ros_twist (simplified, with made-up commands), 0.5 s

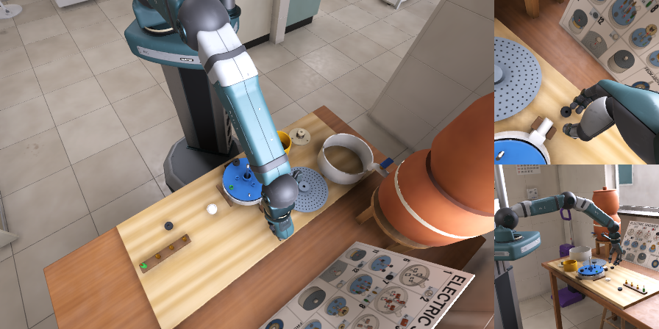R 497 450 65, -35 -37 -86, 59 62 -51, 32, tips 15 24 124, 24 70 126, 6 71 125. Base. Camera 732 419 748, -51 -10 -86, -23 97 2

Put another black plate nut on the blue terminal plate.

twist: {linear: {x: 0.012, y: 0.010, z: -0.010}, angular: {x: 0.57, y: -0.76, z: 0.31}}
gripper: {position: 0.035}
thumb: {thumb_x: 0.000, thumb_y: 0.000, thumb_z: 0.000}
index: {index_x: 0.000, index_y: 0.000, index_z: 0.000}
middle: {middle_x: 0.000, middle_y: 0.000, middle_z: 0.000}
cmd_vel: {linear: {x: 0.000, y: 0.000}, angular: {z: 0.000}}
